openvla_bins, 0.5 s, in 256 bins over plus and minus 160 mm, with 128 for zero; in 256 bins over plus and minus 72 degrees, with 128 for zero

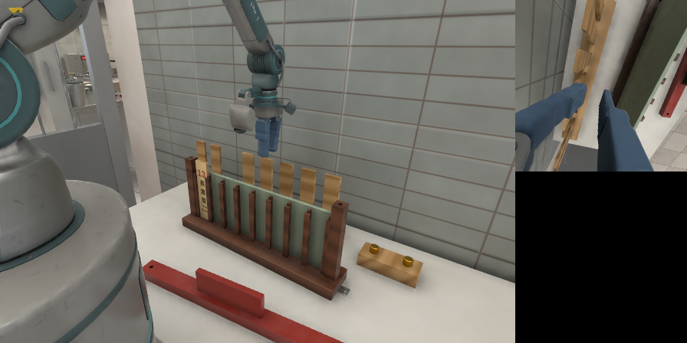R 20 -56 854, -1 92 40, -59 32 -74, 25. Base. Camera 534, 0 -92 -40

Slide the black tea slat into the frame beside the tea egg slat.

169 135 141 128 128 128 70 128 128 128
